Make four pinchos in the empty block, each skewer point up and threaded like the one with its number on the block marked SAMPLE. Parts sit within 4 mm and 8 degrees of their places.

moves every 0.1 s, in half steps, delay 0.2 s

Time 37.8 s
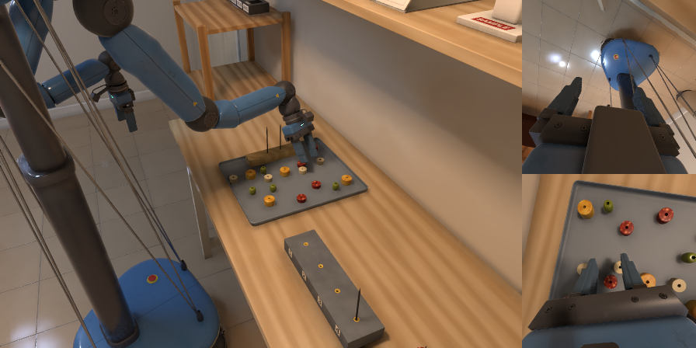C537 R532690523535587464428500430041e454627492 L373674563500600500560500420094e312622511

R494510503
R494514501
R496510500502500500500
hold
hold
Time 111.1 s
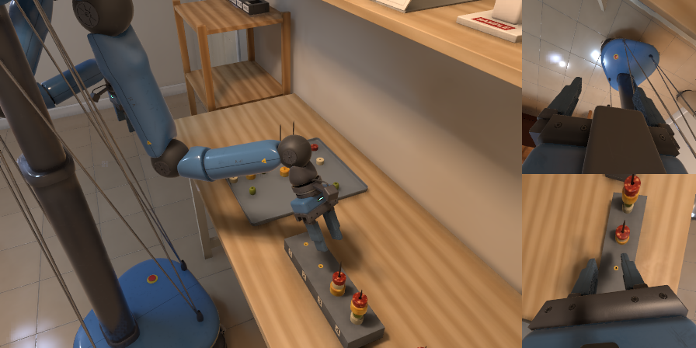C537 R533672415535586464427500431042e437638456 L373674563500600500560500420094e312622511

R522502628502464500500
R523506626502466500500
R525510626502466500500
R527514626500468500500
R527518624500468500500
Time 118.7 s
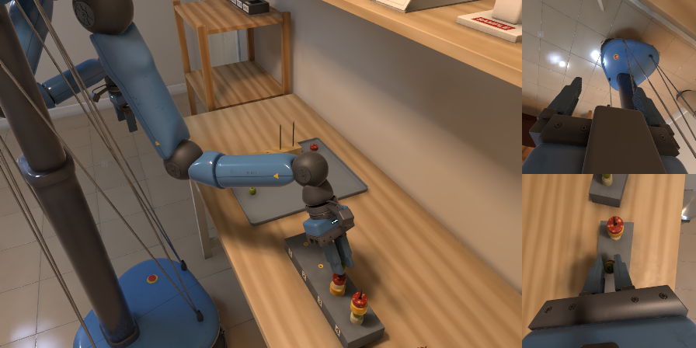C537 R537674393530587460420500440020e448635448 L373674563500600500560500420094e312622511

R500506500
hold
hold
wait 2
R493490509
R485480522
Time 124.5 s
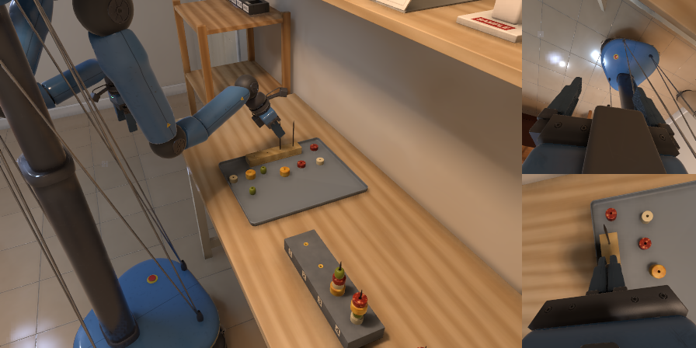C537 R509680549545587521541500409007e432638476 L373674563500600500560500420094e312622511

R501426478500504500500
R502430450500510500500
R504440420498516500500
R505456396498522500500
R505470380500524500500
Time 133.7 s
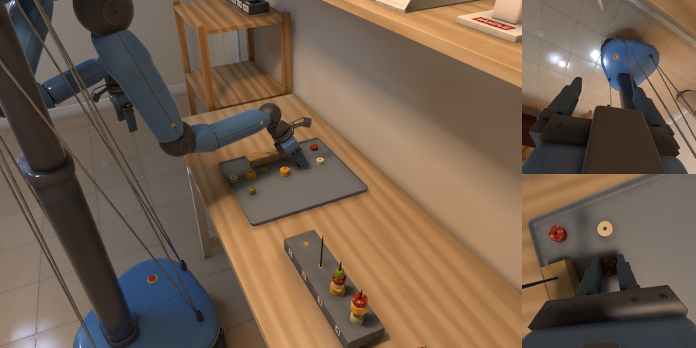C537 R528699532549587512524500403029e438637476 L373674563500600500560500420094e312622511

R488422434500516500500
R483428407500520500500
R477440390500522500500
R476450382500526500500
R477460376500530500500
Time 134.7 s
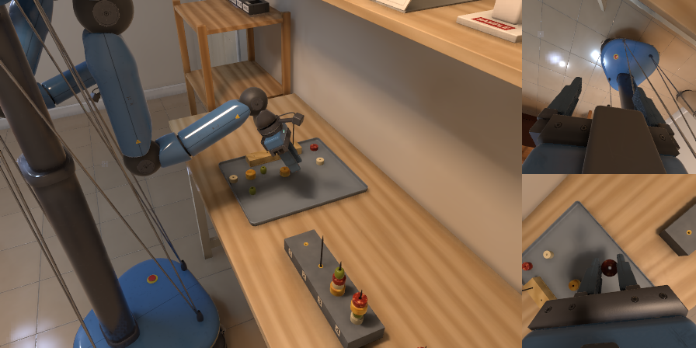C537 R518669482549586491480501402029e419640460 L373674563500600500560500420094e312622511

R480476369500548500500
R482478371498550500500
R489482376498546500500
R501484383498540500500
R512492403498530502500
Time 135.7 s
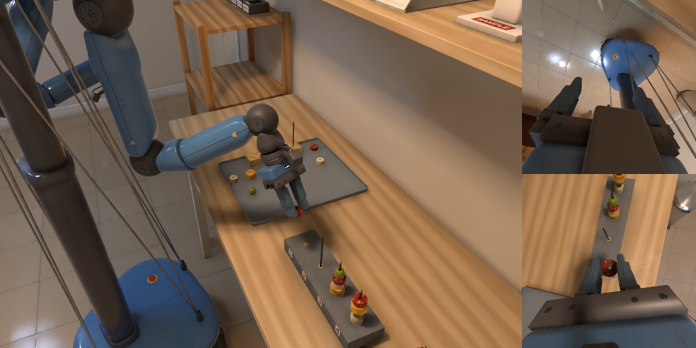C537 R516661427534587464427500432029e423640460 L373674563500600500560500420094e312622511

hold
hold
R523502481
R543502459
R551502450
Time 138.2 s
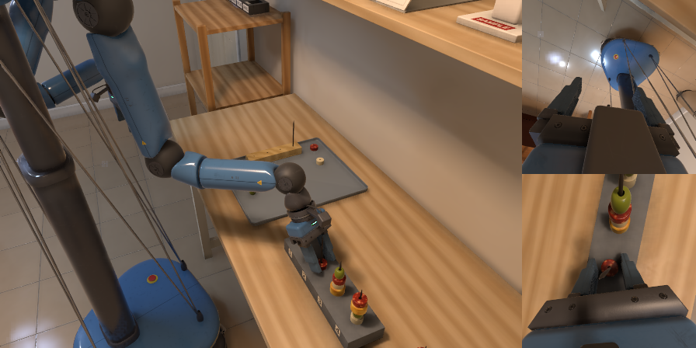C537 R530691412534587463427500432042e434639456 L373674563500600500560500420094e312622511

R500500500
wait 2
R493490509
R483480520
R473468541500496500500
R466458566500492500500
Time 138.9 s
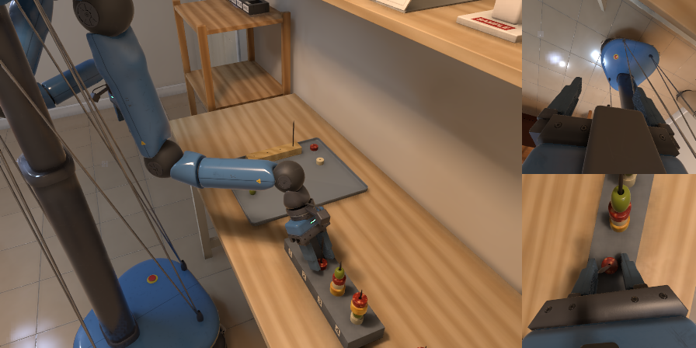C537 R529690413534587463427500432042e433639456 L373674563500600500560500420094e312622511

R464460592500482500500
R468468613500470500506
R473476622500462500500
R476482624502460500500
R478486626502460500500
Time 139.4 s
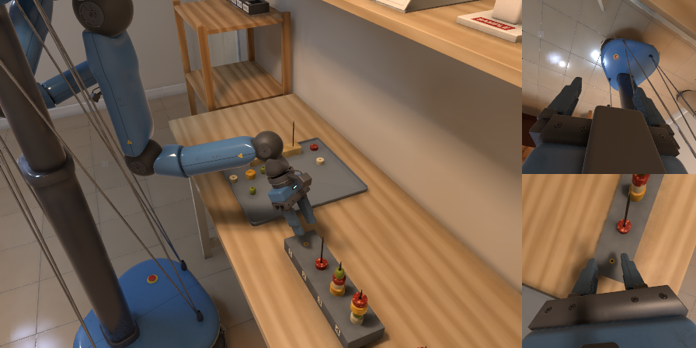C537 R520680436540586469440500420042e420640460 L373674563500600500560500420094e312622511

R480488628500460500500
R482492631500458500500
R482496631502458500500
R484500631502458500500
R486506631502458500500
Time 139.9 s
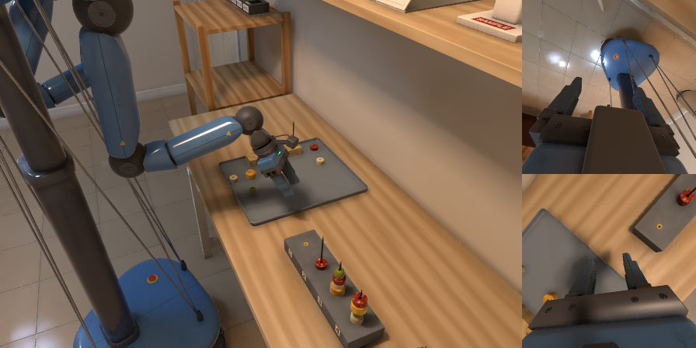C537 R515677468548586484470499405048e410640458 L373674563500600500560500420094e312622511

R488514629502460500500
R488524628502464502500
R493536618502470502500
R497548602502474500500
R503552575502480500500
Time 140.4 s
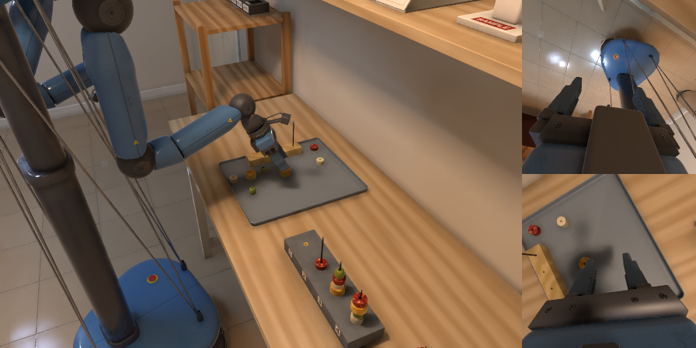C537 R510680506550587504509500400048e415640458 L373674563500600500560500420094e312622511

R506552547502486500500
R507542523
R507526509
R504512502500498500500
hold
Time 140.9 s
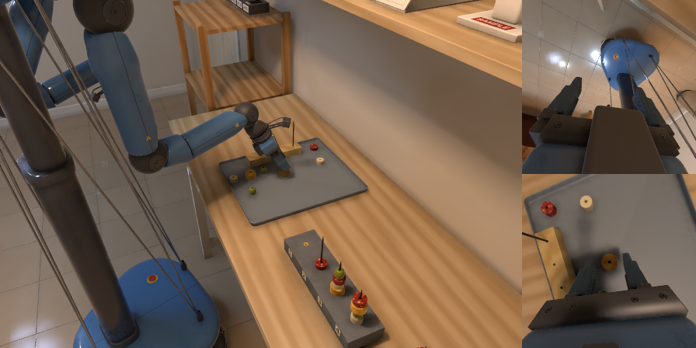C537 R511693521549587511522500402048e421640463 L373674563500600500560500420094e312622511

hold
hold
R500504500
R502508500
R504510500
R504510500
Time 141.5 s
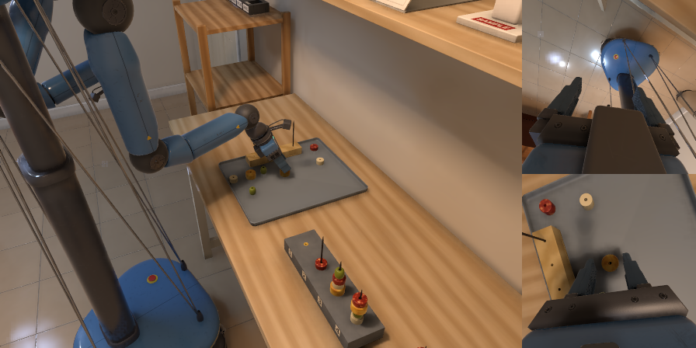C537 R512694521549587512523500403048e422640463 L373674563500600500560500420094e312622511

R502510500
R502510500
R504510500
R504510500
R504510500
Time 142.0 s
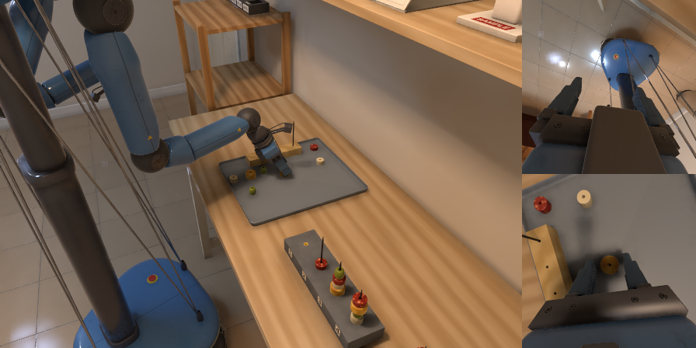C537 R513697521549587512523500403048e422640463 L373674563500600500560500420094e312622511

R502508500
R500504500
R500502500
R500500500500500500481
R500500500
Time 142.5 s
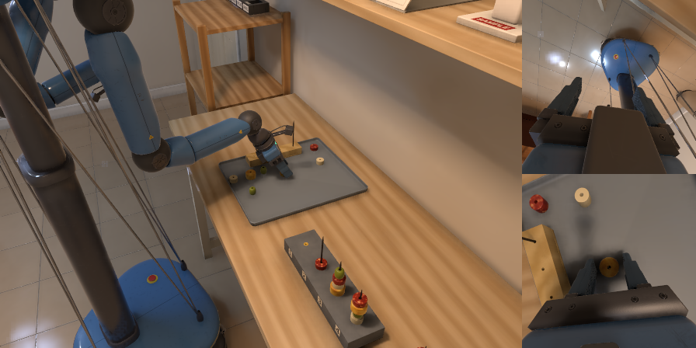C537 R513700521549587512523500403048e423640464 L373674563500600500560500420094e312622511

hold
hold
hold
hold
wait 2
R500484500
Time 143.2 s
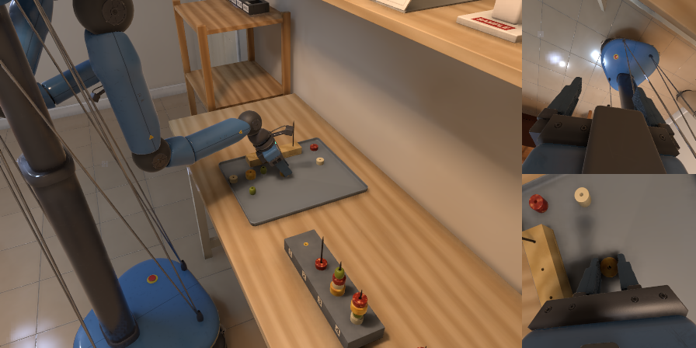C537 R513700521549587512523500403032e423640464 L373674563500600500560500420094e312622511

R500466496500502500500
R499444480500508500500
R497426459500514500500
R497420431500520500500
R496424405500526500500
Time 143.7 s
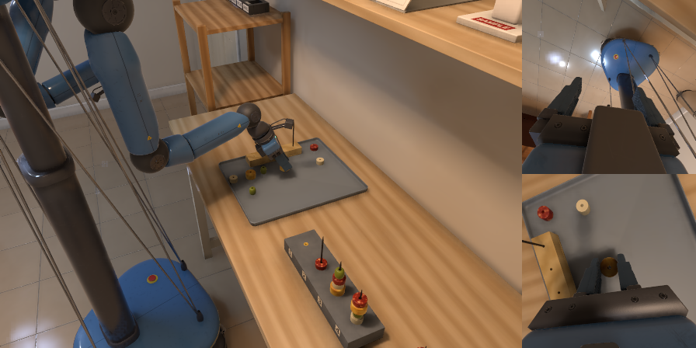C537 R513690518549587510519500402031e422640463 L373674563500600500560500420094e312622511

R494436386500530500500
R493448378498534500500
R494458374498540500500
R494462370500544500500
R494464368500546500500
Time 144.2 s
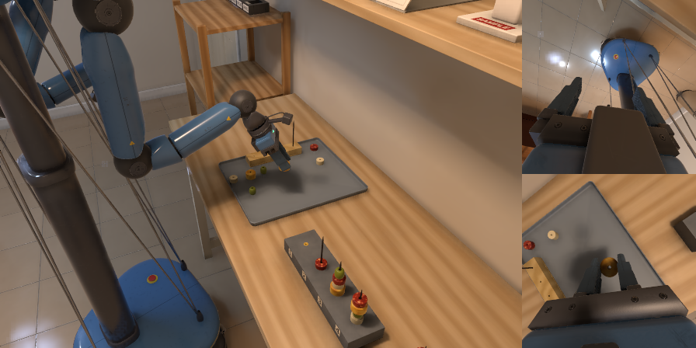C537 R512672490550586496492501400031e413640458 L373674563500600500560500420094e312622511

R494468368498546502500
R496470369498548502500
R501472367498550500500
R508476374498548500500
R515482383498542500500
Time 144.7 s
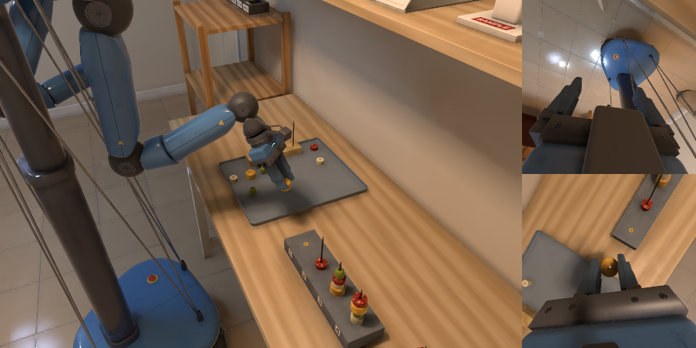C537 R510664457544587478454501411031e410640459 L373674563500600500560500420094e312622511

R522490404498530500500
R525496427498520500500
R522500452498512500500
R515502474
R507500489
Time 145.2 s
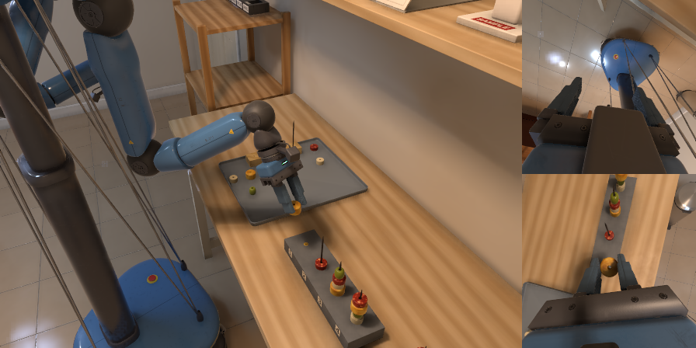C537 R514660429535587465428501431031e421640460 L373674563500600500560500420094e312622511

R502498496
hold
hold
R521500480
R543502459
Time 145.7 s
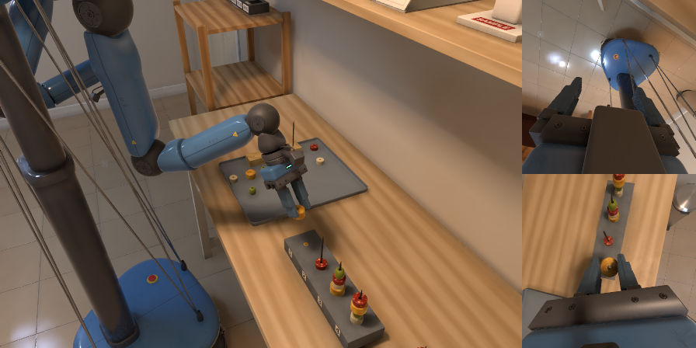C537 R516660425534586463426500432031e424640460 L373674563500600500560500420094e312622511

R551504450
R548504452
R537506462
R523508475
R509510489
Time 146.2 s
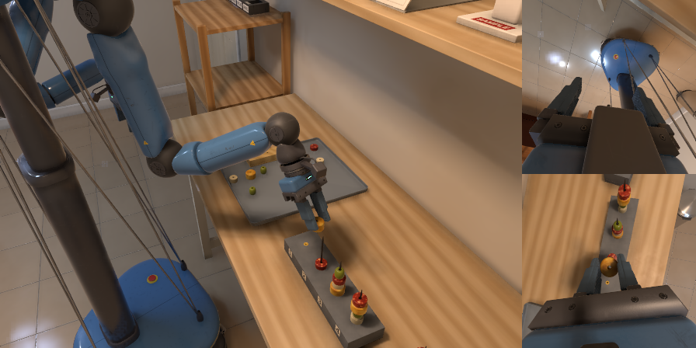C537 R528661414534587463426500432031e435639456 L373674563500600500560500420094e312622511

R502512496
R500518500
R500524500
R500536500
R500550500
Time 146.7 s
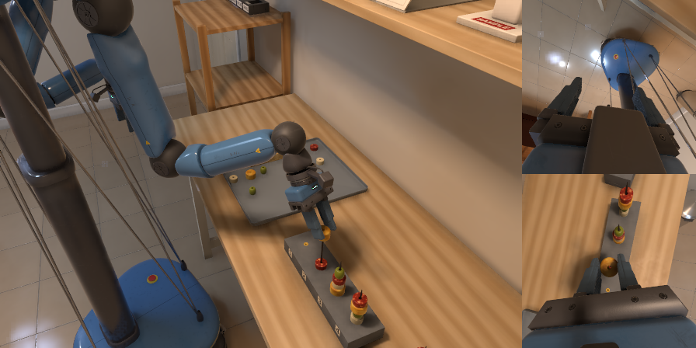C537 R530665412534587463426500432031e437638455 L373674563500600500560500420094e312622511

R500556500
R498556500
R498556500
R500554500500500500515
R500538500
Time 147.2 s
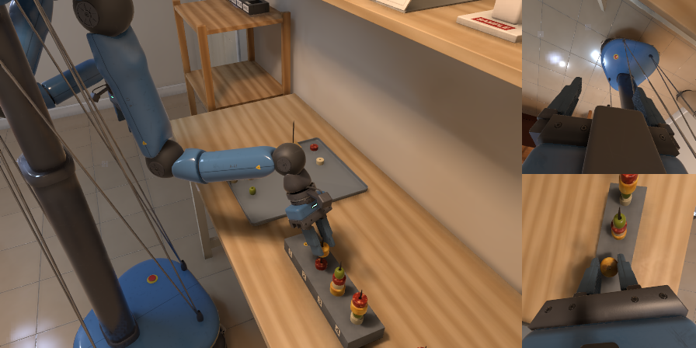C537 R530680412534587463426500432031e434639456 L373674563500600500560500420094e312622511

R500518500
hold
hold
hold
hold
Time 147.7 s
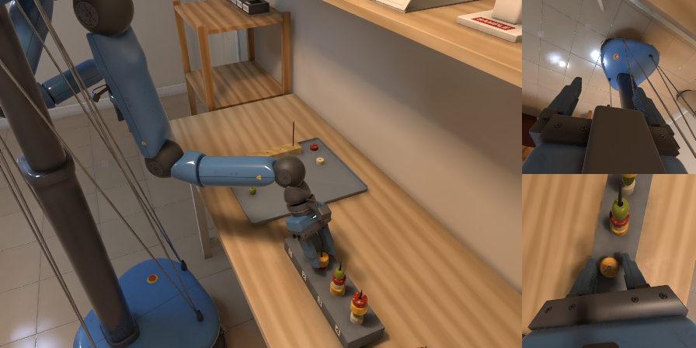C537 R530687412534587463427500432046e433639456 L373674563500600500560500420094e312622511

hold
R500500500
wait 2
R493490507
R483480520
R467468540500496500500
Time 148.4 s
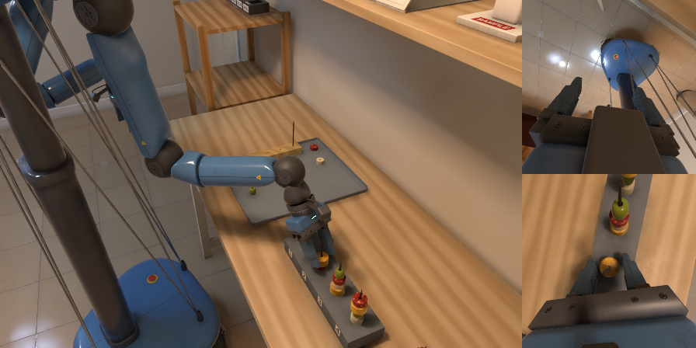C537 R530687412534587463427500432046e433639456 L373674563500600500560500420094e312622511

R454460561502492500500
R445466586503486504500
R439476603505480507490
R438486609505476507500
R439496613505474507500
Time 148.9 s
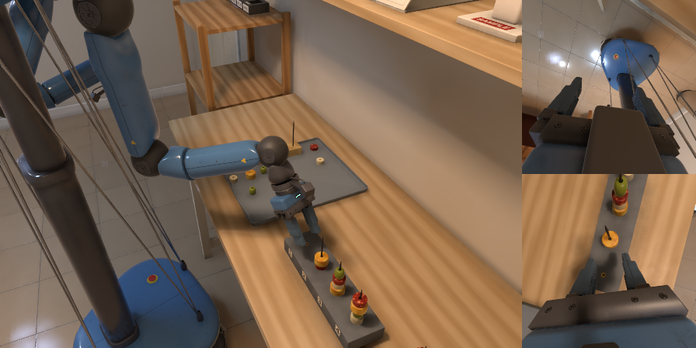C537 R520678426535587466431500428046e422640460 L373674563500600500560500420094e312622511

R441502614503470504500
R441506614502464502500
R441508616502458500500
R439510615502454500500
R439512613500448498500
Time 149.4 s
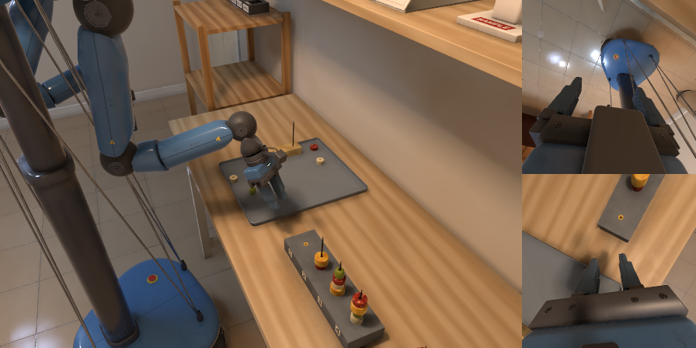C537 R503677456539590479453499412036e403639458 L373674563500600500560500420094e312622511

R444518610501444494500
R451530601501448492500
R461542588501456494500
R476552564502468496500
R491556541502480496500
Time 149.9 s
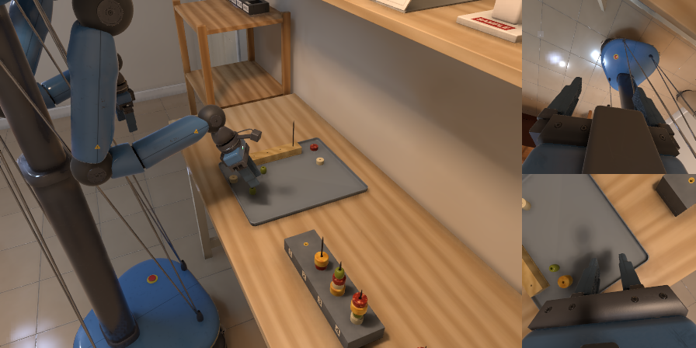C537 R488681486548588498498499400036e393635444 L373674563500600500560500420094e312622511

R499544522502490498500
R503526508502496500500
R502512502
R500504500
hold
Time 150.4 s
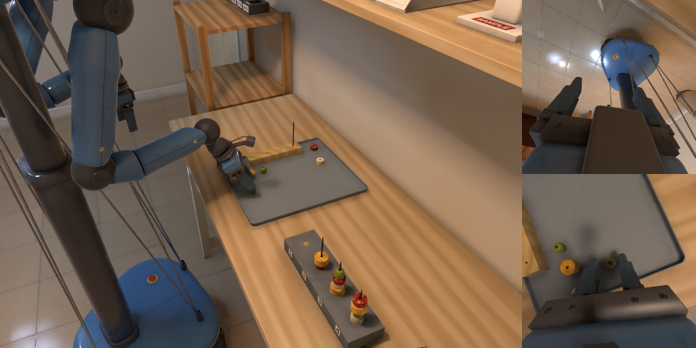C537 R485693496549587507515500401036e395635440 L373674563500600500560500420094e312622511

hold
R500502500
R502506500
R504510500
R504512500
R502510500
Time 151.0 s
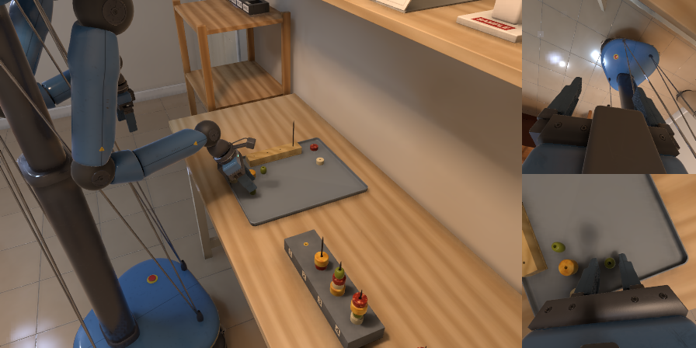C537 R485694496549587508515500401036e395635441 L373674563500600500560500420094e312622511

R502510500
R502510500
R504510500
R504510500
R502510500
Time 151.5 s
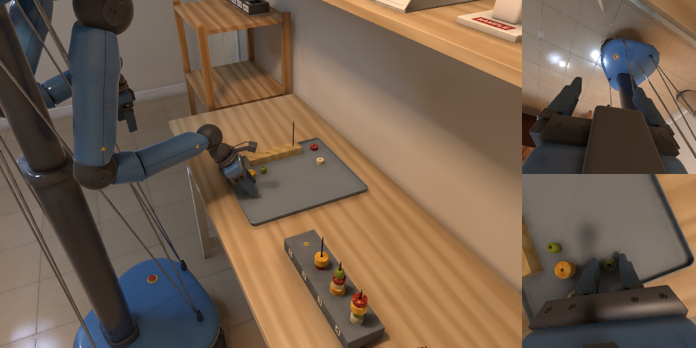C537 R486697496549587508515500401036e396635442 L373674563500600500560500420094e312622511

R502508500
hold
hold
R500498500500500500483
hold
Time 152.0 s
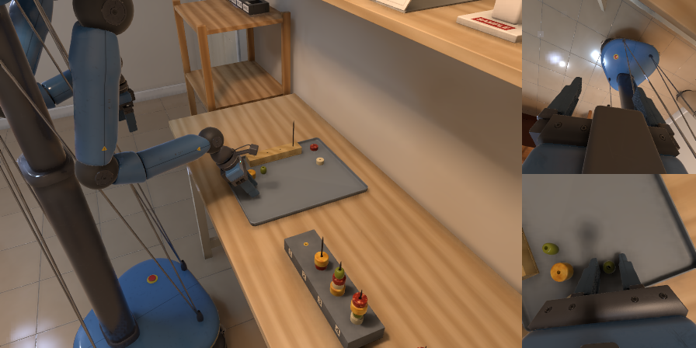C537 R487700496549587508515500401036e396636442 L373674563500600500560500420094e312622511

hold
hold
hold
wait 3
R500486500
R500468498
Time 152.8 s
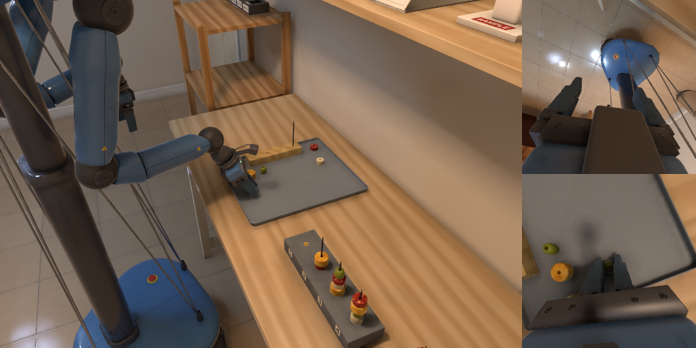C537 R487700496549587508515500401021e396636442 L373674563500600500560500420094e312622511

R506446485500508500500
R512426467500518500500
R522418440500532502500
R531420415500542504500
R539428400500548504500
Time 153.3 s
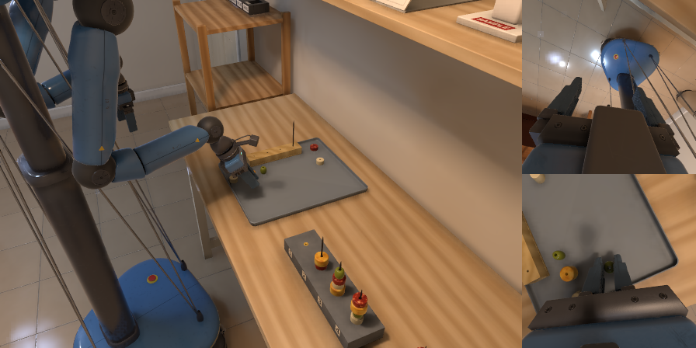C537 R488691494550587506511500401020e395635442 L373674563500600500560500420094e312622511

R542438392498552502500
R542446388498552502500
R540452386498550500500
R543458382498548498500
R545462383498544498500
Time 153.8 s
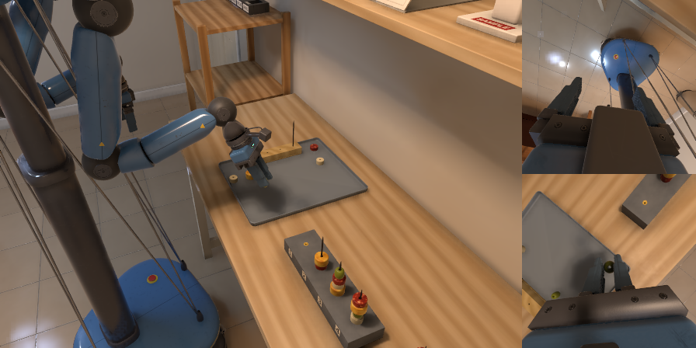C537 R498669466545588484465501406020e397638454 L373674563500600500560500420094e312622511

R546470389496538498500
R547480397496532498500
R545488415496524500500
R538496436498516500500
R529500459498508500500
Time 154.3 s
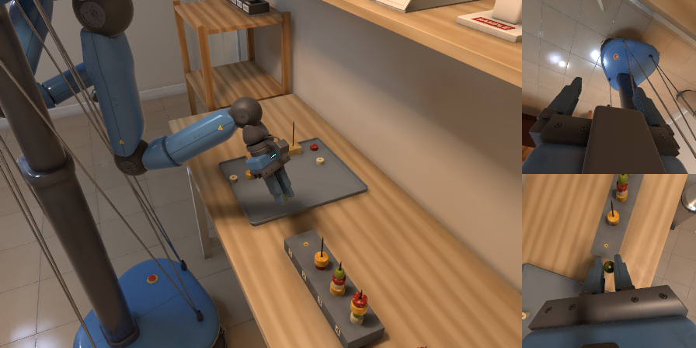C537 R509661438538587468434501425020e415640461 L373674563500600500560500420094e312622511

R519500478498504500500
R507500491
hold
R500500500
hold
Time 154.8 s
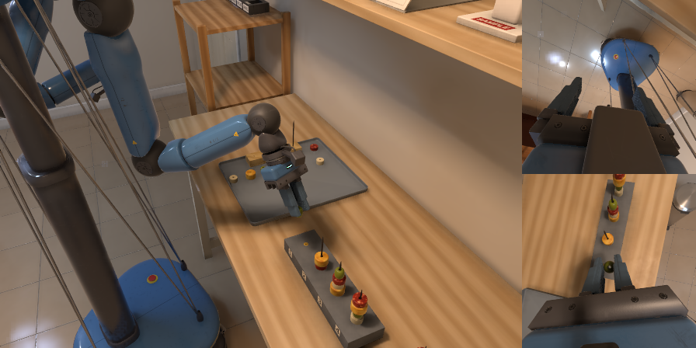C537 R517660425534587463426500432020e424640459 L373674563500600500560500420094e312622511

R504500497
R521500478
R539502461
R548502452
R548504452
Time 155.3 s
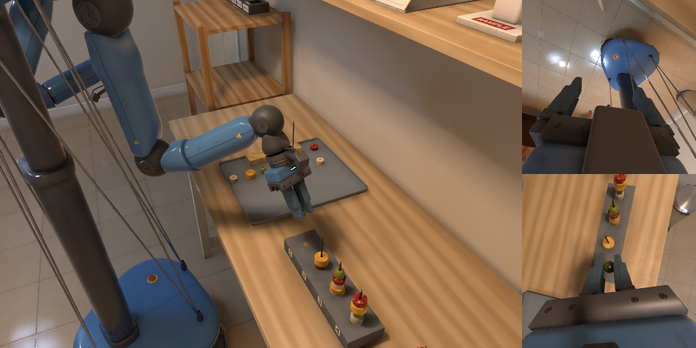C537 R520660422534587463426500432020e426640459 L373674563500600500560500420094e312622511

R537506462
R523508477
R509512489
R502514496
R500516500
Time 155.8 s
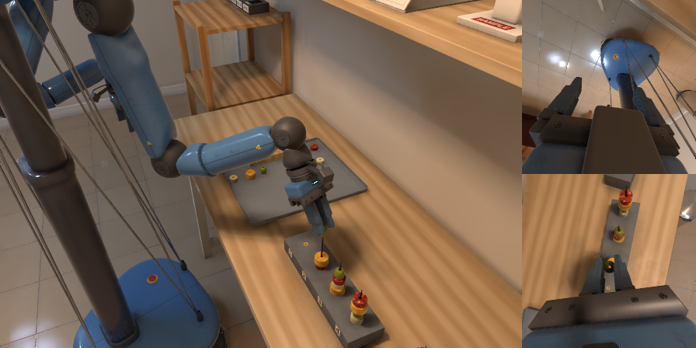C537 R530662412534587463426500432020e437638455 L373674563500600500560500420094e312622511

R500522500
R500538498
R500554498
R500560500
R500558500500500500514
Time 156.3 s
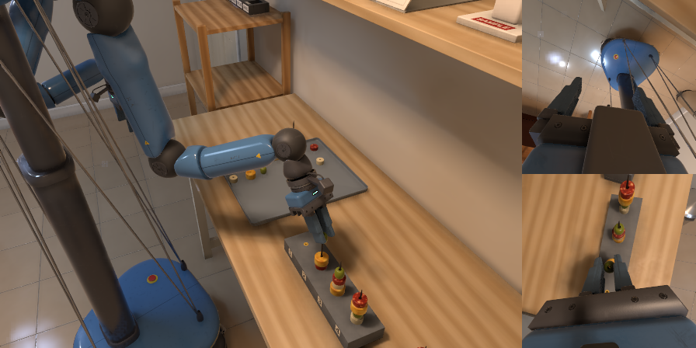C537 R530669412534587463427500432020e436639455 L373674563500600500560500420094e312622511

R500538500
R500518500
hold
hold
hold
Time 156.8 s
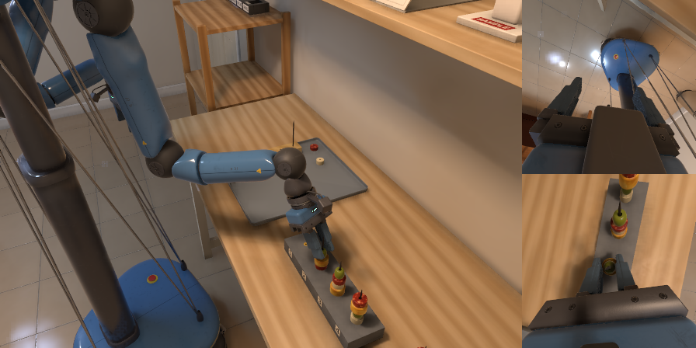C537 R530681412534587463426500432033e434639456 L373674563500600500560500420094e312622511

hold
hold
hold
R493492509
R483480520
R474468543500496500500
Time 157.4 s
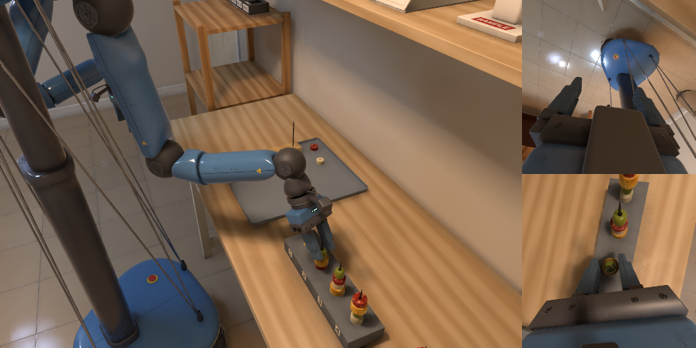C537 R530681412534587463426500432034e434639456 L373674563500600500560500420094e312622511

R471462569500492500500
R480466596500482500500
R491476618500470500507
R502488627500460500500
R510496630502456500500
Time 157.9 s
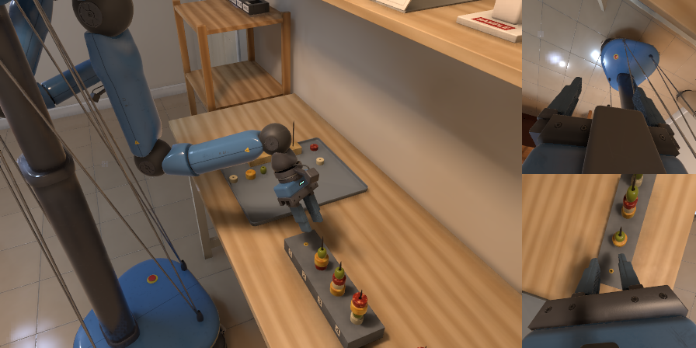C537 R524672430538586467434500425034e426640459 L373674563500600500560500420094e312622511

R516502631502458500500
R518504631500460500500
R522506632500462500500
R522508632502464500500
R522510632502466500500
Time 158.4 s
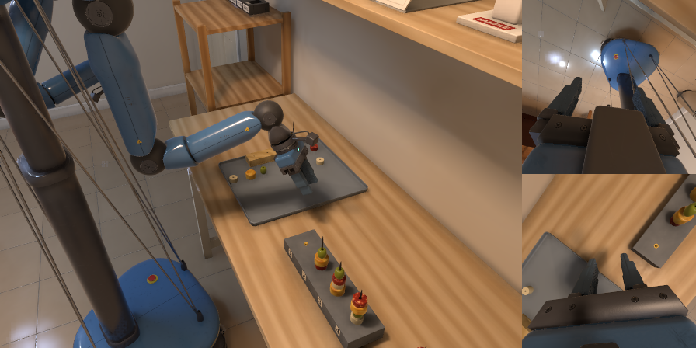C537 R527672466547586483467499406041e423640461 L373674563500600500560500420094e312622511

R522512630502466500500
R524514630502468500500
R526518628502470500500
R527522626502474500500
R527530622502478500500
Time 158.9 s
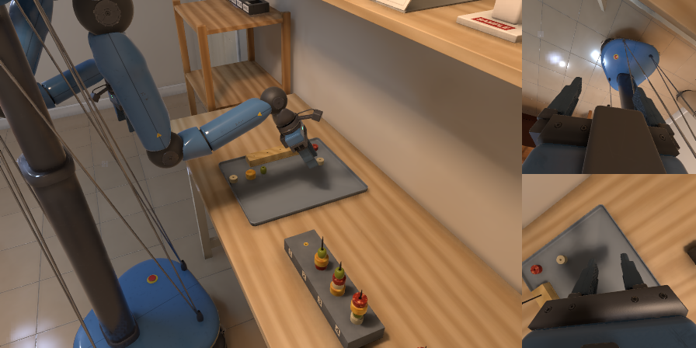C537 R532675498550587497494499400041e432639467 L373674563500600500560500420094e312622511

R526540612502480500500
R526548598500484500500
R523552571500486500500
R519552545502490500500
R514542520502494498500
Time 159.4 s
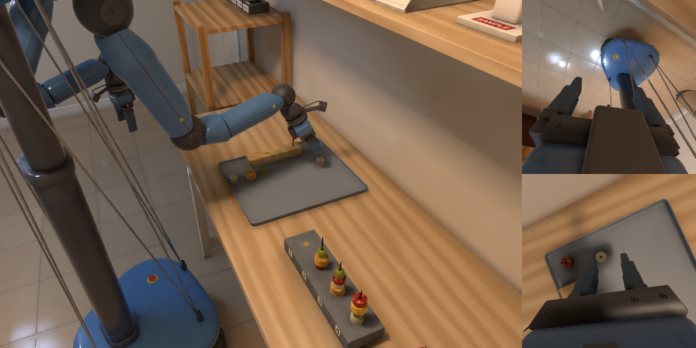C537 R540686531549587507516499401041e445634479 L373674563500600500560500420094e312622511

R509526507
hold
R500502500
hold
R500500500
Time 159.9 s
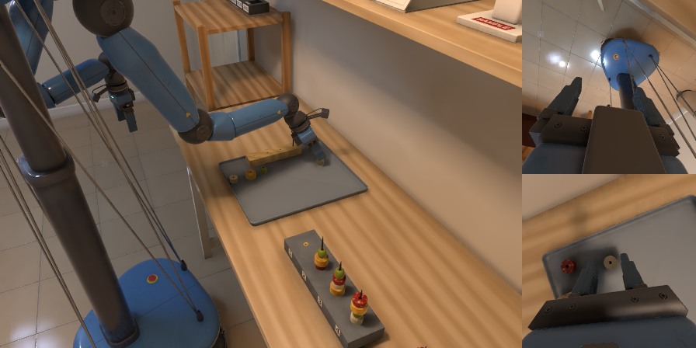C537 R543694535550586510519500402041e450632483 L373674563500600500560500420094e312622511

hold
hold
hold
R502498500
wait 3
R506514501
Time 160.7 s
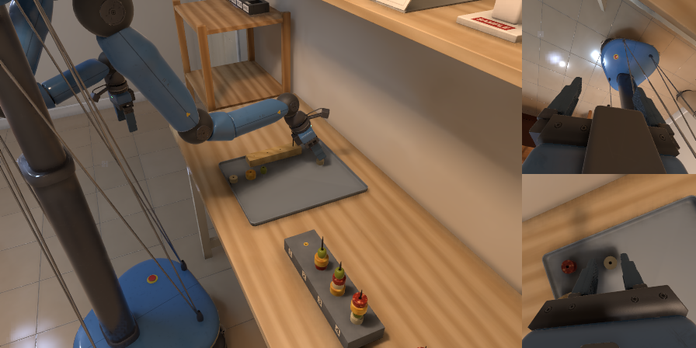C537 R543694536550586510519500402041e450632483 L373674563500600500560500420094e312622511

R512526501
R510530501
R504526500500500500483
R502516500
R500508500
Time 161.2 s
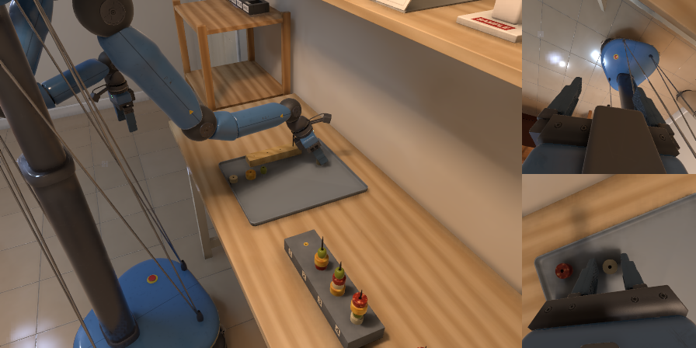C537 R545699536549586510519500402041e452631484 L373674563500600500560500420094e312622511

hold
hold
hold
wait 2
R498484498
R497464494
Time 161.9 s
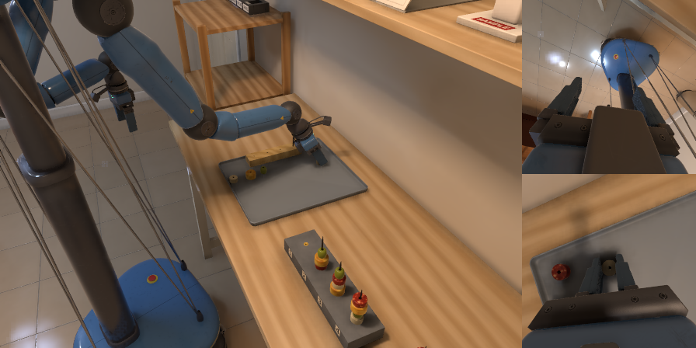C537 R545701536550586510519500402026e453630485 L373674563500600500560500420094e312622511

R493442479500506500500
R485424460500512500500
R472422430500514500500
R464428405500516500500
R460440388500520500500
